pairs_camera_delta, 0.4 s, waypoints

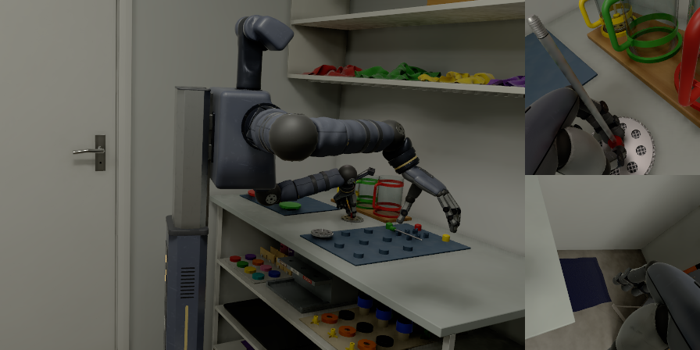R 382 110 1278, -6 98 18, 95 11 -28, 96, tips 15 -12 123, 21 106 124, 4 106 125, -13 107 122, -28 104 102. L 362 154 2194, 28 93 25, 22 19 -96, 8, tips 15 -37 123, 23 -59 124, 6 -61 124, -10 -40 63, -21 -39 56. Base. Camera 565, 5 -98 -19

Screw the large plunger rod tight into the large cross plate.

R: position x=+0 y=+0 z=+0 | L: position x=+0 y=+4 z=+1 rotation rx=-0.7 ry=+15.2 rz=+2.8 grip=-8 thumb thumb_x=+3 thumb_y=-22 thumb_z=-9 index index_x=-1 index_y=+11 index_z=-4 middle middle_x=+0 middle_y=+12 middle_z=-5 ring ring_x=+0 ring_y=+0 ring_z=-4 little little_x=+0 little_y=-1 little_z=-3 | base forward=+0 left=+0 turn_left=+0.0
